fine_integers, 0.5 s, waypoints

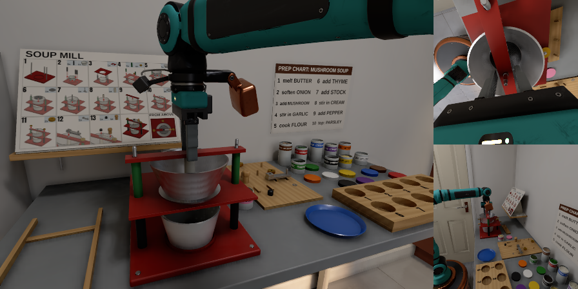R 522 236 215, 0 -1 -100, 99 15 0, 38. Base. Camera 65 265 353, 95 -18 -26, -18 -98 1
52190,23622,21482,20429,23762,-91,3780,0,0,0

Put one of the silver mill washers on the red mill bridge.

54626,22320,27976,20430,23763,-84,3780,6,18,0
